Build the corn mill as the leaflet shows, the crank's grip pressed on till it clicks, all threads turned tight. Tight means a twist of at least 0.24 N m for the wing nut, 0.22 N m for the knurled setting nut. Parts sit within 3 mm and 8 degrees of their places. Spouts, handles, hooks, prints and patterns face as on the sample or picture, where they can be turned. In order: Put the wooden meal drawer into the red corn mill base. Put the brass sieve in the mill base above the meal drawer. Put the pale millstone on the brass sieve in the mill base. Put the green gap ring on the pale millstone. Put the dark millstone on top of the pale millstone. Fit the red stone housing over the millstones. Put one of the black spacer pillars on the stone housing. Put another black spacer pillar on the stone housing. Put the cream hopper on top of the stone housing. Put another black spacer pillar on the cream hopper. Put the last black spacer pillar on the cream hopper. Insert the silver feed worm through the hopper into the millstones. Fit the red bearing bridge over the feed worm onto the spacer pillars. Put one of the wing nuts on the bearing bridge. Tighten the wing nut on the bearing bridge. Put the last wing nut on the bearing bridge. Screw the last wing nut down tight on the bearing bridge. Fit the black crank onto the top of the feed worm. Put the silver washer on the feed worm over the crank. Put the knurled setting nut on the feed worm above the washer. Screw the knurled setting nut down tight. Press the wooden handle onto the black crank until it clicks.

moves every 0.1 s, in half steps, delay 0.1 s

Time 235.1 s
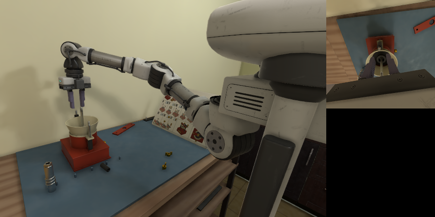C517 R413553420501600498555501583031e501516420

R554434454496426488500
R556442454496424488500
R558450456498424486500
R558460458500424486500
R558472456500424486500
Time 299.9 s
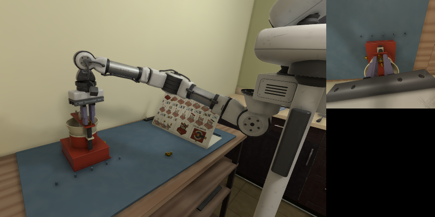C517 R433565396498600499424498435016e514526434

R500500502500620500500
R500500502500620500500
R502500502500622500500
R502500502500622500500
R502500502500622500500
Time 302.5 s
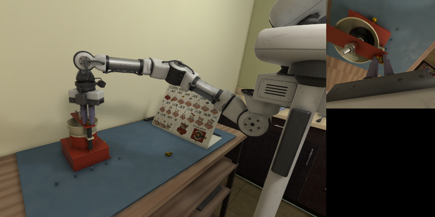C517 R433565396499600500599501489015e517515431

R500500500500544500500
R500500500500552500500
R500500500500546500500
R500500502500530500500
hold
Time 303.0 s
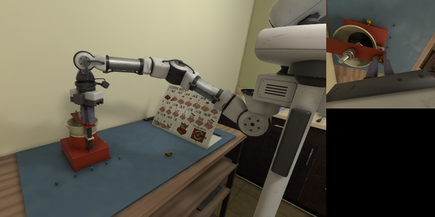C517 R433565396498600500592501461016e517514431

hold
hold
hold
R502500500500506498531
hold
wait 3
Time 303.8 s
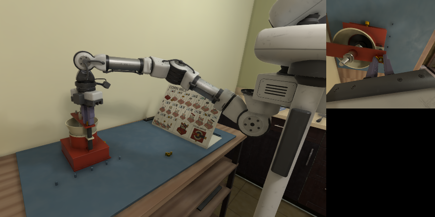C517 R433565396499600500591501458020e517514431

R500500500
hold
hold
R500492500500498500500
R500476500500496502500
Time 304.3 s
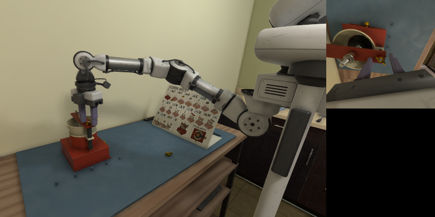C517 R433565396499600500590501457047e517513430

R500464498500496502500
R500462500
R500472500
R498486500
hold
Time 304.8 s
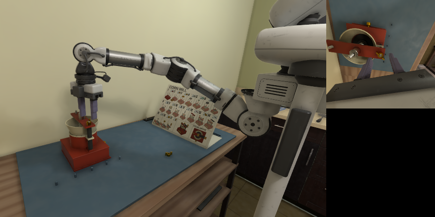C517 R433557396498600500591501458047e517511429

hold
hold
B500501500
B500505500
B500510500
B500516500
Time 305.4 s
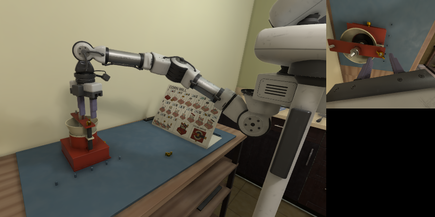C517 R432557396498600500591501458047e516511427

B500521500
B501526500
B501531500
B501535500
B500538500
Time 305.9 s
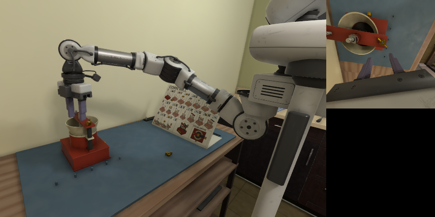C517 R423557387498600500591501458047e506511418

B501541500
B501543500
R500500500 B501545500
B501546500
B501547500
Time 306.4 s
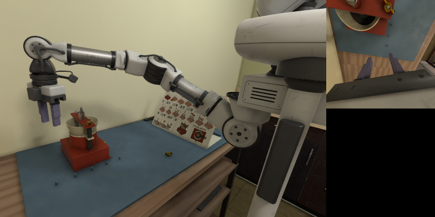C517 R408557372498600500591501459047e491511403

B501546500
B500544500
B500542500
B501540500
B501537500
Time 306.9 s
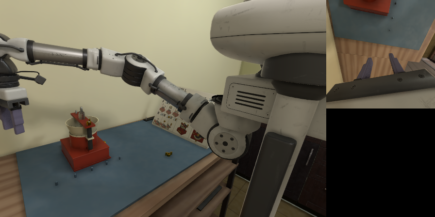C517 R392557356498600500591501459047e475511387

B501534500
B500529500
B500524500
B500519500
B501514500
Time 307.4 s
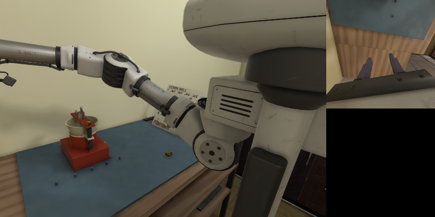C517 R381557345498600500591501459047e465511377

B501509500
hold
hold
hold
hold
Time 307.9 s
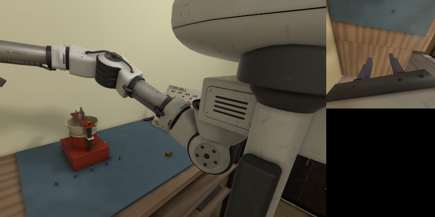C517 R379557344498600500591501458047e463511376

hold
hold
hold
R518506508500498500500e510504524
R536512520500496500500e524510550
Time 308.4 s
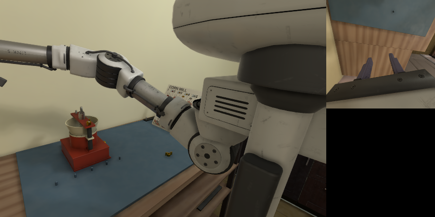C517 R380557344498600500591501459047e464511377

R558518534500492500500e542508574
R574522542500490500500e552516586
R592528550500486500500e570516598
R604534556500484498500e586514598
R612534560500480498500
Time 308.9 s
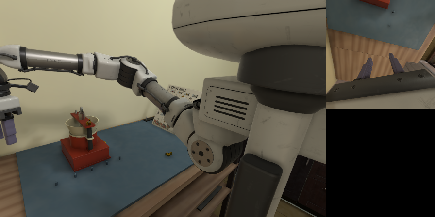C517 R399564355498600500595502468047e479514399

R614536560500478498500
R614534560498478498500
R614536562498476498500
R614536562500476498500
R614536560500474498500e616528552
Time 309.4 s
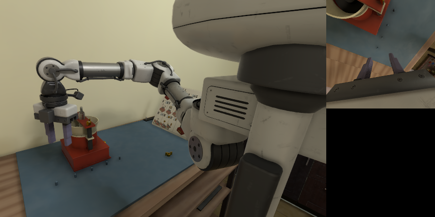C517 R428573370498600500599502487047e506517418

R614536560500474498500e620536546
R612536560500474498500
R612534562500476498500
R612534560500476498500
R612536560500474498500
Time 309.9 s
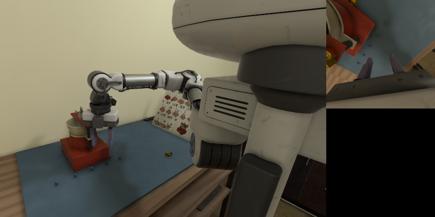C517 R456582386499600500600501509047e538525426

R614536560500474498500e638524488
R614534560500476500500
R614534560500478500500
R612534560500478500500
R612536560500478498500
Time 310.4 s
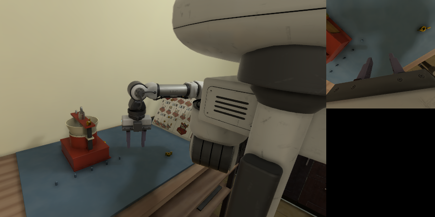C517 R484591402498600500595501530047e574534420

R612534560500480498500
R610534558500482498500
R596530552500484500500
R580526544502488500500
R558518532502492498500e544520458
